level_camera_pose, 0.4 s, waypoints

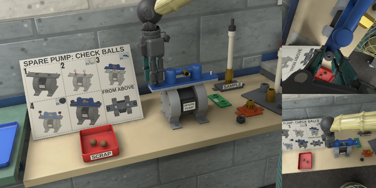R 14 417 957, 0 100 -1, 46 0 -89, 28. Camera 1406, -3 45 89, 100 8 0
R503604489500600499546500411028

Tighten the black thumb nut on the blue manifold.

R504604489500600500546499411043
